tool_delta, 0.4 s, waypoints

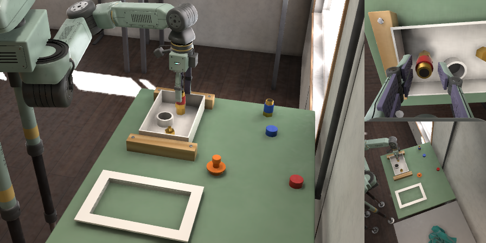R 4 742 1246, 0 100 0, -30 0 -95, 44. Base. Camera 827, 1 57 83, 100 -1 0

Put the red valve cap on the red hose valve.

R553531466500500460510 B500500500
